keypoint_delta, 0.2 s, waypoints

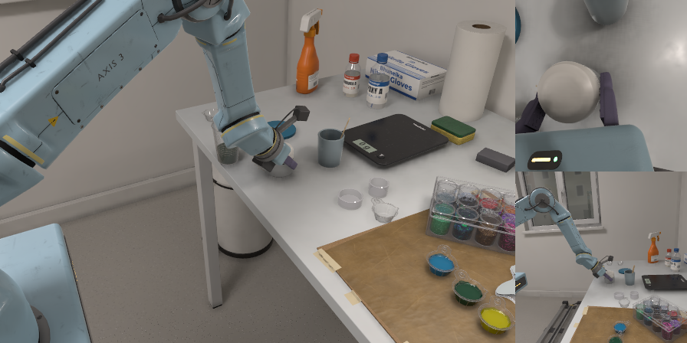R 62 534 840, 50 73 45, 67 0 -74, 65. Camera 1327, -1 55 83, 100 1 0

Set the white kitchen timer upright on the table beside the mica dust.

R500501500496500504504500495
